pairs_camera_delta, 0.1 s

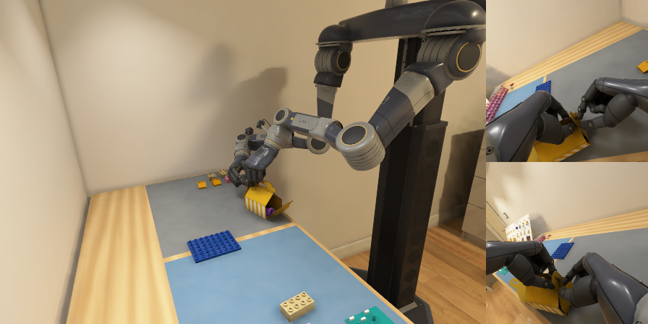R 23 75 1016, 53 66 -53, -81 22 -54, 0, tips 15 37 124, 16 57 126, 6 43 74, -9 40 66, -21 39 60. L 40 72 985, -2 89 45, 81 -25 53, 0, tips 16 -40 124, 16 -54 125, 6 -45 66, -10 -42 59, -22 -41 53. Base. Camera 1263, -5 -94 -33

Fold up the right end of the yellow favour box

R: position x=+1 y=+0 z=-1 rotation rx=-0.1 ry=-0.1 rz=+0.0 thumb thumb_x=+0 thumb_y=+0 thumb_z=+0 index index_x=+0 index_y=+0 index_z=+0 middle middle_x=+0 middle_y=+0 middle_z=+0 ring ring_x=+0 ring_y=+0 ring_z=+0 little little_x=+0 little_y=+0 little_z=+0 | L: position x=+0 y=+0 z=+1 rotation rx=+0.3 ry=+0.0 rz=+0.1 thumb thumb_x=+2 thumb_y=-5 thumb_z=-2 index index_x=+0 index_y=+4 index_z=-1 middle middle_x=+0 middle_y=+0 middle_z=+0 ring ring_x=+0 ring_y=-1 ring_z=-1 little little_x=+1 little_y=+1 little_z=+0 | base forward=+0 left=+0 turn_left=+0.0
